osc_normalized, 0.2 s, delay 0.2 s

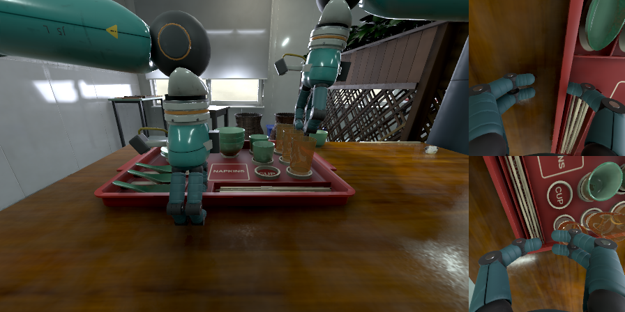R 550 -146 872, 1 10 -100, 99 -17 0, 13, tips 0 -16 129, 12 14 130, -12 15 130. L 439 61 767, 1 -1 -100, 100 -1 1, 42, tips 0 34 131, 12 -25 131, -12 -25 131. Base. Head 0 21. Camera 190 0 956, 94 0 -35, 0 -100 0

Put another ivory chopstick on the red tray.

[0.000, 0.000, 0.000, 0.000, 0.000, 0.000, 0.79, 0.000, 0.000, 0.000, 0.000, 0.000, 0.000, 0.000, 0.000, 0.000, -0.056, 0.003, 0.008, 0.000, 0.000, 0.000, 0.62, 0.000, -0.020, -0.011, 0.000, 0.000, 0.000, 0.000, 0.000, 0.000, 0.000, 0.000, 0.000, 0.000, 0.000]
